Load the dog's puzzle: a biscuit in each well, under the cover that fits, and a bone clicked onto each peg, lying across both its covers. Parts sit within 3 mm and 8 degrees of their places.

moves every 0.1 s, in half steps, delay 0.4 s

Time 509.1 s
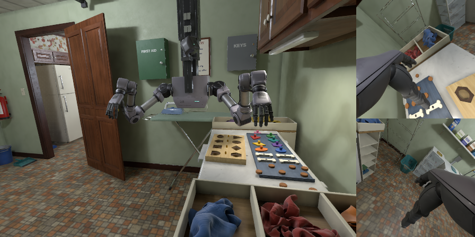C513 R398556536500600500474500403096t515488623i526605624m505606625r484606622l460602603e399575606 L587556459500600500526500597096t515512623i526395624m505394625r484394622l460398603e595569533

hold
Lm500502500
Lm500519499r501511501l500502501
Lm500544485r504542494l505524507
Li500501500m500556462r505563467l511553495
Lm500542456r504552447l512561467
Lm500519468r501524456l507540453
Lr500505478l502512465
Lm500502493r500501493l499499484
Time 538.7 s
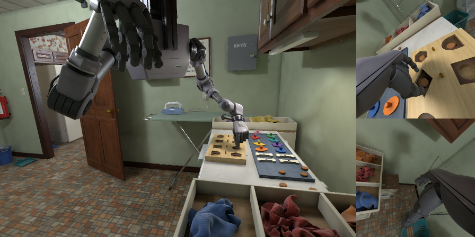C513 R477494334500600500565500424096t515488623i526605624m505606625r484606622l460602603e421512375 L580600498500600497499503600027t515483624i523424626m505457573r489460564l473462558e545516583

L589498413501496497500
L588498416500496500500
L590498415500496500500
L590498412499496498500
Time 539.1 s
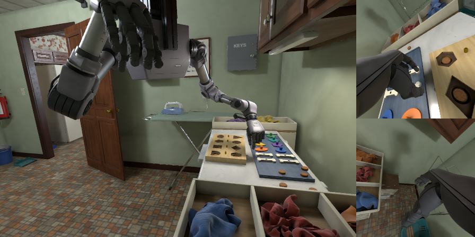C513 R477494334500600500565500424096t515488623i526605624m505606625r484606622l460602603e421512375 L599598480500600497497503600028t515483624i523424626m505457574r489460566l473462560e550533562

L592500413501496497500
L589506417501496497500
L581514423501496497500
L554526448
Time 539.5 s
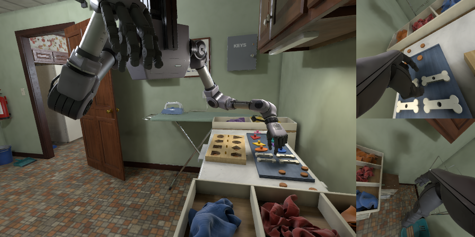C513 R477494334500600500565500424096t515488623i526605624m505606625r484606622l460602603e421512375 L618598461499600497494503600028t515483624i523424626m505457574r489460566l473462560e559541534

L533534471
L513528491
L503516498
L501508502
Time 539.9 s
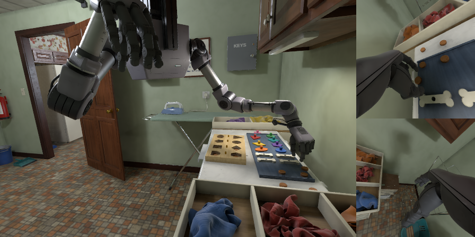C513 R477494334500600500565500424096t515488623i526605624m505606625r484606622l460602603e421512375 L636600443500600497492503600028t515483624i523424626m505457574r489460566l473462560e570535508

hold
hold
L500500500
hold
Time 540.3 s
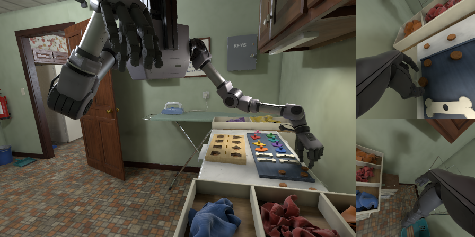C513 R477494334500600500565500424096t515488623i526605624m505606625r484606622l460602603e421512375 L639605441501600497491503600028t515483624i523424626m505457574r489460566l473462560e571533503

hold
L500508500t501497500i500503500
L500516500t501495500i500505500
L500518500
L500516500t500496500i500505500
L502510499501498502500t500497500i500505500
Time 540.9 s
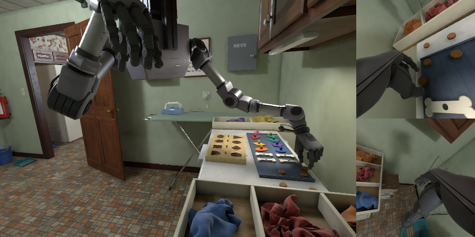C513 R477494334500600500565500424096t515488623i526605624m505606625r484606622l460602603e421512375 L639605441501600497491503600028t515483624i523424626m505457574r489460566l473462560e572533503

L502506499t500497500i500505500
L500502500500500500500t500497500i500505500
Lt500497500i500505500
Lt500497500i500505500
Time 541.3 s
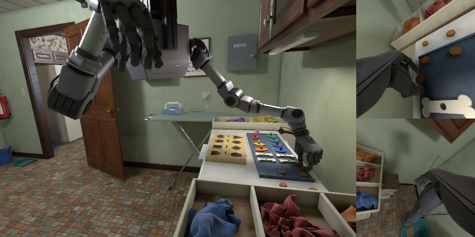C513 R477494334500600500565500424096t515488623i526605624m505606625r484606622l460602603e421512375 L639609441501600497491503600020t515478624i523430626m505457574r489460566l473462560e573532501

Lt500499500i500501500
Lt500497500i500504499m500500499r500500499l500500499
L501498502t500496499i500505498m500500497r500500497l500500497
L501482502t500494499i499506498
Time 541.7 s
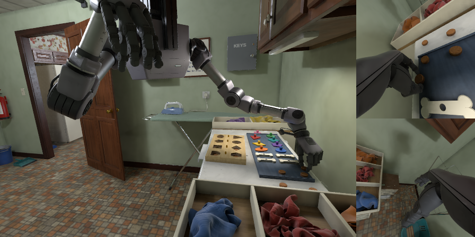C513 R477494334500600500565500424096t515488623i526605624m505606625r484606622l460602603e421512375 L639609441500600497491503600014t515475624i522435626m505457574r489460566l473462560e573532501

L495462503m500500497r500500497
L474452522500496500500t501494499m500500497r500500497l500500498
L448452541500490500500m500500497
L420466560498486501500r500499498l500499498
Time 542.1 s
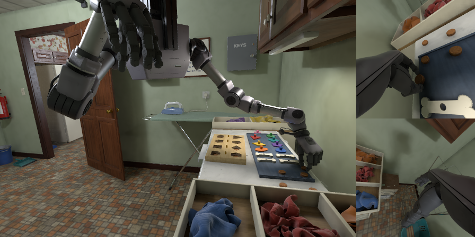C513 R477494334500600500565500424096t515488623i526605624m505606625r484606622l460602603e421512375 L639608441500600497491503600013t515475624i522437625m505457572r489460564l473462557e572533502

L406484569498484501500
L397496577499484503500
L401500575499484503500
L399500576500484500500
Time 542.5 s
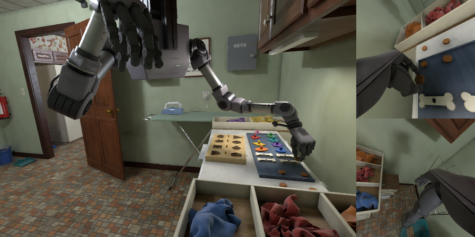C513 R477494334500600500565500424096t515488623i526605624m505606625r484606622l460602603e420512375 L629598449501600497484503599013t515475624i522437625m505457568r489460561l473462555e562541521

L401502575500484500500
L399502576499482503500
L399502579499482503500
L399502576500484500500
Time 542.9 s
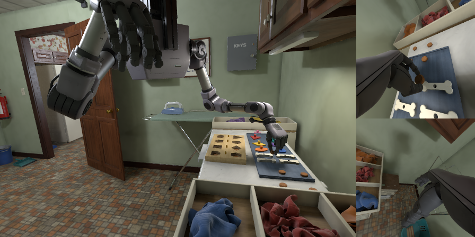C513 R477494334500600500565500424096t515488623i526605624m505606625r484606622l460602603e420512375 L607597466501600497472503596013t515475624i522437625m505457568r488459560l473461555e544543548

L397502577500484500500
L399502576500482500500
L400502578500482500500
L402506574500484500500
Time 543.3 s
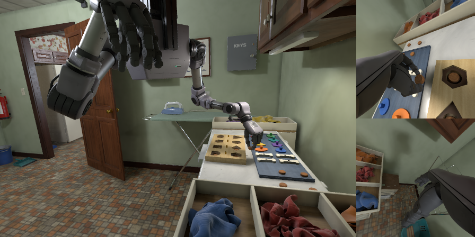C513 R477494334500600500565500424096t515488623i526605624m505606625r484606622l460602603e420512375 L585597483501600497460503591013t515475624i522437625m505457568r488459560l473461555e525535568

L409508569500486500500
L428514554499488503500
L450522540501492502500
L476520518500496500500
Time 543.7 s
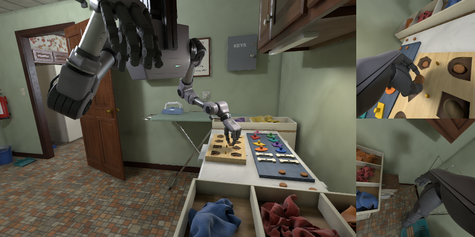C513 R477494334500600500565500424096t515488623i526605624m505606625r484606622l460602603e420512375 L563598500502600497448503585013t515475624i522437625m505457568r488459560l473461555e500522579

L492516505
hold
L502504499
L500502500
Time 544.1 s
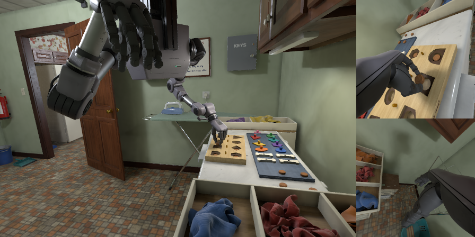C513 R477494334500600500565500424096t515488623i526605624m505606625r484606622l460602603e421512375 L551601509502600497442503582013t515475624i522437625m505457568r488459560l473461555e487515580

hold
hold
L500508500t502497500i500503500
L502516499t500499500i500501500
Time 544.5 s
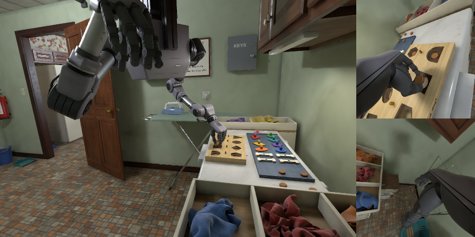C513 R477494334500600500565500424096t515488623i526605624m505606625r484606622l460602603e421512375 L551602509502600497442503582013t515475624i522437625m505457568r488459560l473461555e487515579

L502514499t500501500i500499500
L502508499
Lt500501500i500499500
L500500500t500501500i500499500
L500496500t500504500i500496500
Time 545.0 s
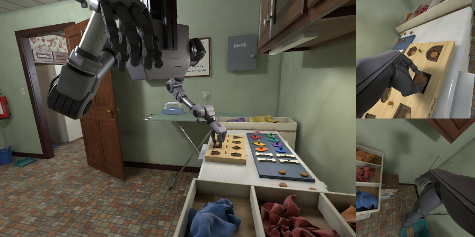C513 R477494334500600500565500424096t515488623i526605624m505606625r484606622l460602603e421512375 L552605509502600497442503582014t515475625i522436626m505457568r488459560l473461555e488517578

L500490500t500507500i501491500m500500503r500501502l500501502
L504476492t500507500i501490500m500500504r500501504l500501503
L516466480500498500500t500504500m500500505r500501505l500501504
L541470449500492500500
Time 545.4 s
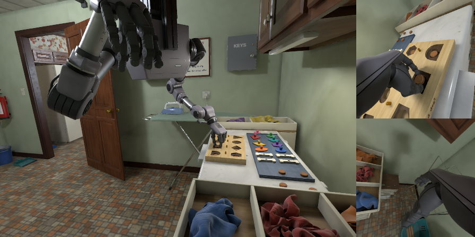C513 R477494334500600500565500424096t515488623i526605624m505606625r484606622l460602603e421512375 L552605509502600497442503582016t515477624i522434626m505457568r488459560l473461555e488517578

L566480418500488500500l500500502
L578488401500486500500m500500501
L580496400502486499500
L582498398500486500500
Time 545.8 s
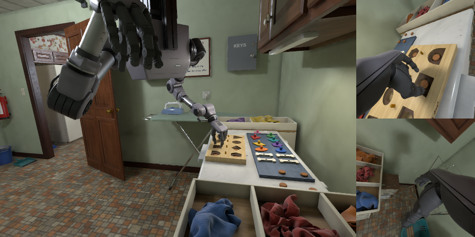C513 R477494334500600500565500424096t515488623i526605624m505606625r484606622l460602603e421512375 L554600506502600498441503581028t515483624i523424626m505457573r489460565l473462558e489520576

L583498397500486500500
L585498396502486499500
L582500396500486500500r500500501
L582500396499486498500
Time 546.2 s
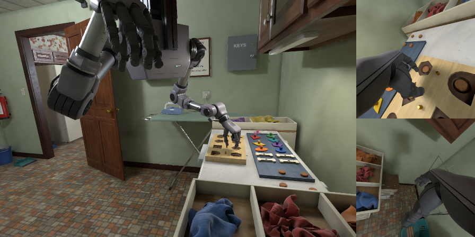C513 R477494334500600500565500424096t515488623i526605624m505606625r484606622l460602603e421512375 L571598484502600498433503574028t515484624i523424626m505457574r489460565l473462559e497540554

L582500398499486498500
L582504398500486500500
L577510406502486499500
L555524430501490497500
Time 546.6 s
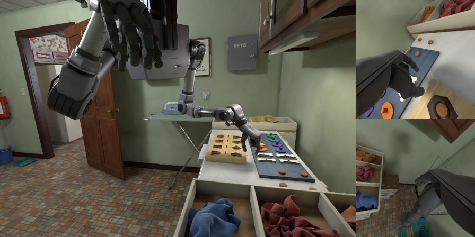C513 R477494334500600500565500424096t515488623i526605624m505606625r484606622l460602603e421512375 L590598461501600498425502567028t515484624i523424626m505457574r489460566l473462559e512550528

L532536457499494498500
L513532484
L503520498
hold
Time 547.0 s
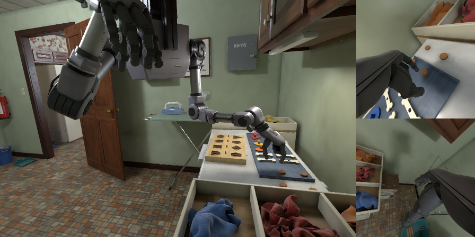C513 R477494334500600500565500424096t515488623i526605624m505606625r484606622l460602603e421512375 L606599440502600499419502558028t515483624i523424626m505457574r489460566l473462559e526550506

hold
hold
L500502500
hold
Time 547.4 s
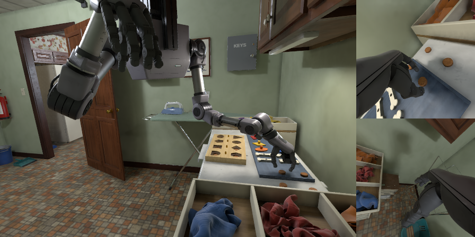C513 R477494334500600500565500424096t515488623i526605624m505606625r484606622l460602603e421512375 L609605436502600498418503557028t515483624i523424626m505457574r489460566l473462559e528550504

L500500500
hold
hold
L500506500t501498500i500502500
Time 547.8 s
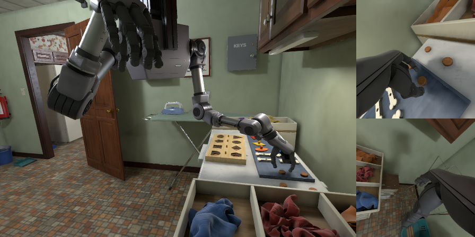C513 R477494334500600500565500424096t515488623i526605624m505606625r484606622l460602603e421512375 L609605436502600498418503557028t515483624i523424626m505457574r489460566l473462559e528550504

L500514500t500495500i499505500
L500516500
L500516500t500495500i500505500
L500512500t500496500i499505500
L500506500t500496500i499505500
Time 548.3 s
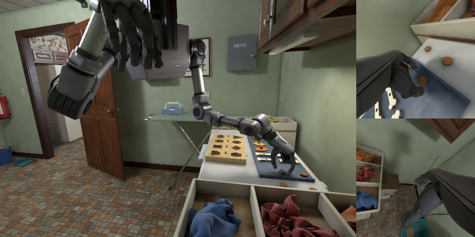C513 R477494334500600500565500424096t515488623i526605624m505606625r484606622l460602603e421512375 L609607436502600498418503557025t515482624i523426626m505457574r489460566l473462559e528550504

Lt500496500i499505500
Lt500495500i499505500
Lt500495500i499505500
Lt500499499i500502499
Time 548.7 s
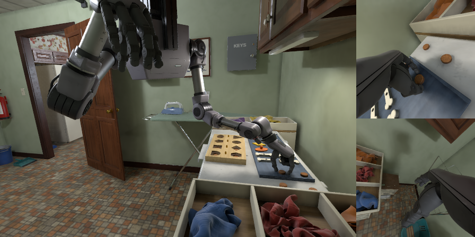C513 R477494334500600500565500424096t515488623i526605624m505606625r484606622l460602603e421512375 L609609436502600498418503557017t515477625i522432626m505457574r489460566l473462559e528550504

Lt501495498i500505498m500500499r500500498l500500499
L501498502m500500497r500500497l500500497
L501482502t501494499i500505499
L497464507500498500500m500500497r500500497
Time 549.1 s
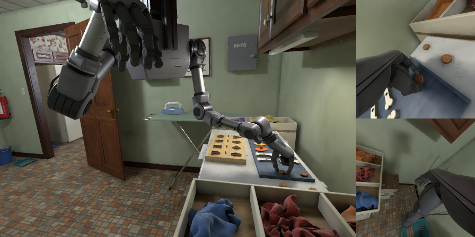C513 R477494334500600500565500424096t515488623i526605624m505606625r484606622l460602603e421512375 L609609436502600498418503557013t515474625i522435626m505457574r489460566l473462559e528550504

L489450531500492500500m500500497r500500497l500499498
L482446564500484500500i500506499m500500497
L473464594500476500500
L469486609500472500500m500499498r500499499l500500499
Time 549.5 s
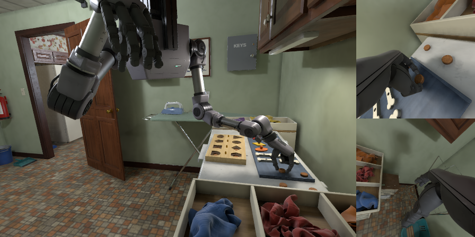C513 R477494334500600500565500424096t515488623i526605624m505606625r484606622l460602603e421512375 L609605437502600498418503557012t515474624i522435626m505457571r489460563l473462556e528550505

L465498618501470502500
L465500618501470502500
L467500617502470499500
L466502616502470499500
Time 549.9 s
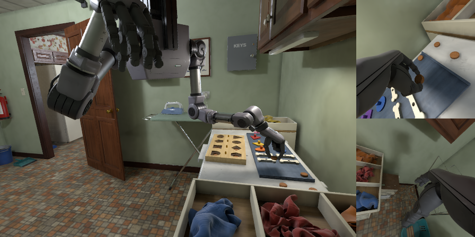C513 R477494334500600500565500424096t515488623i526605624m505606625r484606622l460602603e421512375 L604597455503600498410503543013t515474624i522436626m505457568r489460561l473461555e519551520

L467502617500470500500
L467502617500470500500
L466500616501470502500
L467500613501470502500
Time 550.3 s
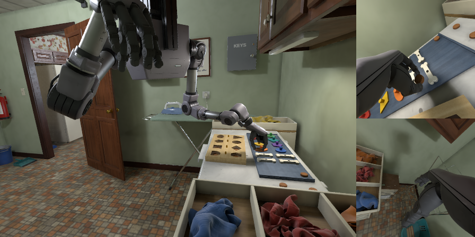C513 R477494334500600500565500424096t515488623i526605624m505606625r484606622l460602603e421512375 L597597481503600499402503521013t515474624i522436626m505456567r489459560l473461554e511547542

L469504609500472500500
L472510600502474499500
L479516574502480499500
L486522545500488500500
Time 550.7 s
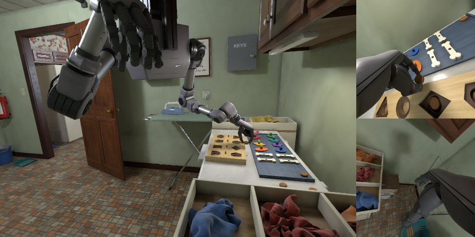C513 R477494334500600500565500424096t515488623i526605624m505606625r484606622l460602603e420512375 L589597507503600500400503498013t515474624i522436626m505456567r489459560l473461554e508536565

L494520520
L499512506
L502506499
hold
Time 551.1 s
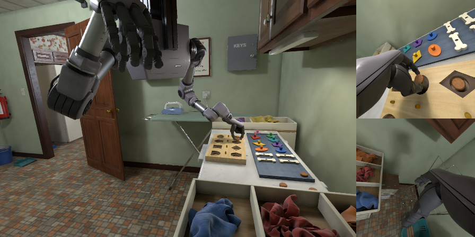C513 R477494334500600500565500424096t515488623i526605624m505606625r484606622l460602603e421512375 L585601524503600500401503483013t515474624i522436626m505456567r489459560l473461554e507526578

hold
hold
L499500498500498500500
hold
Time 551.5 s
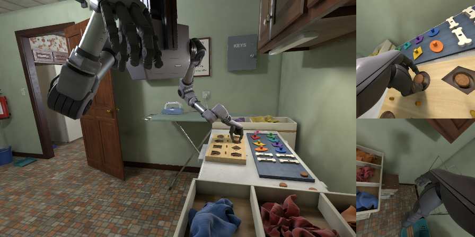C513 R477494334500600500565500424096t515488623i526605624m505606625r484606622l460602603e421512375 L585602525503600500402503483013t515474624i522436626m505456567r489459560l473461554e507526577

hold
hold
L500504500t501496500i500504499
L500508500500502500500t500499500i500501500
L500508500t500501500i500499500
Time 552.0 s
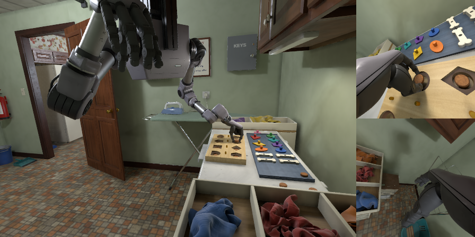C513 R477494334500600500565500424096t515488623i526605624m505606625r484606622l460602603e421512375 L584602524503600500402503482013t515474624i522436626m505456567r489459560l473461554e507526577

hold
Lt500501500i500499500
Lt500501500i500499500
L500496500t500503500i500497500
L500492500t501506500i501492500m500500502r500500502l500500502
